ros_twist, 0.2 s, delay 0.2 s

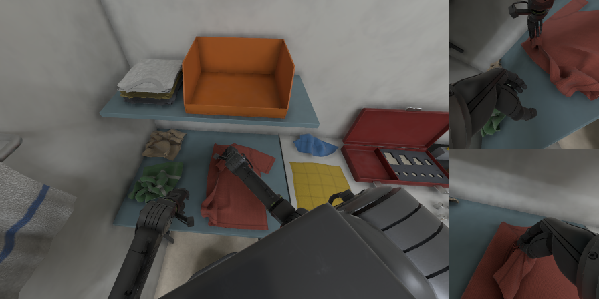R 551 -240 815, 39 27 -88, 68 -73 8, 0, tips 11 44 101, 19 47 106, 3 50 106, -11 41 103, -23 43 92. L 382 8 868, 0 0 -100, -86 50 0, 44, tips 12 -11 104, 18 -67 105, 3 -68 105, -11 -68 102, -23 -69 92. Base. Head -26 52. Camera 120 -34 1475, 56 -27 -78, -43 -90 0

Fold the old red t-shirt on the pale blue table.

right_twist: {linear: {x: 0.000, y: 0.000, z: 0.000}, angular: {x: 0.00, y: 0.00, z: 0.00}}
right_gripper: {position: 0.000}
right_thumb: {thumb_x: 0.000, thumb_y: 0.000, thumb_z: 0.000}
right_index: {index_x: 0.000, index_y: 0.000, index_z: 0.000}
right_middle: {middle_x: 0.000, middle_y: 0.000, middle_z: 0.000}
right_ring: {ring_x: 0.000, ring_y: 0.000, ring_z: 0.000}
right_little: {little_x: 0.000, little_y: 0.000, little_z: 0.000}
left_twist: {linear: {x: -0.036, y: -0.021, z: -0.063}, angular: {x: 0.07, y: 0.20, z: -0.70}}
left_gripper: {position: 0.044}
left_thumb: {thumb_x: 0.000, thumb_y: 0.000, thumb_z: 0.000}
left_index: {index_x: 0.000, index_y: 0.000, index_z: 0.000}
left_middle: {middle_x: 0.000, middle_y: 0.000, middle_z: 0.000}
left_ring: {ring_x: 0.000, ring_y: 0.000, ring_z: 0.000}
left_little: {little_x: 0.000, little_y: 0.000, little_z: 0.000}
cmd_vel: {linear: {x: 0.000, y: 0.000}, angular: {z: 0.00}}
head: {pan: 0.00, tilt: 0.00}
